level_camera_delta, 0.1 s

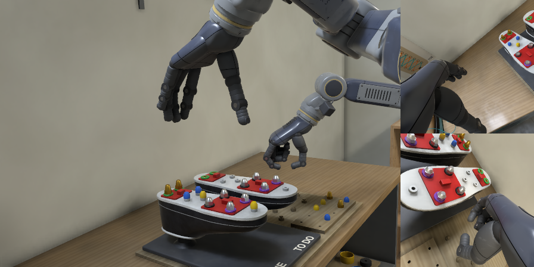R 199 325 1035, 0 100 1, -100 0 8, 13, tips 17 27 107, 17 67 108, 6 43 74, -10 41 65, -21 39 59. L 8 101 619, 0 100 0, 77 0 -64, 96, tips 15 12 123, 21 -106 124, 4 -106 125, -13 -107 122, -28 -104 102. Base. Camera 482, -1 20 98, 100 6 0

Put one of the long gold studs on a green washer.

R545523519499501499501t500499500i500500500m500500500r500499501l500500500 L500500500
